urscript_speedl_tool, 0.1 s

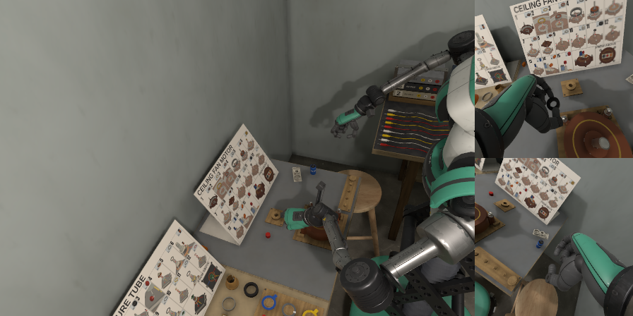R 313 1047 1126, -3 98 -17, -97 1 24, 10, tips 17 29 107, 18 65 108, 6 43 74, -10 40 66, -21 39 60. L 70 1120 788, 8 91 40, 98 0 -21, 14, tips 17 -26 107, 17 -66 108, 6 -45 63, -10 -43 56, -22 -42 51. Base. Camera 1235, -9 70 71, 99 13 0

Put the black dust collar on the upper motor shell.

speedl(in_tool([0.000, 0.000, 0.000, 0.00, 0.00, 0.00]), a=5) # right
rq_move(229) # right
set_thumb([0.000, 0.000, 0.000]) # right
set_index([0.000, 0.000, 0.000]) # right
set_middle([0.000, 0.000, 0.000]) # right
set_ring([0.000, 0.000, 0.000]) # right
set_little([0.000, 0.000, 0.000]) # right
speedl(in_tool([0.135, 0.172, -0.032, -0.18, -0.03, 0.46]), a=5) # left
rq_move(255) # left
set_thumb([0.000, 0.000, 0.000]) # left
set_index([0.000, 0.000, 0.000]) # left
set_middle([0.000, 0.000, 0.000]) # left
set_ring([0.000, 0.000, 0.000]) # left
set_little([0.000, 0.000, 0.000]) # left
set_base([0.000, 0.000, 0.00])
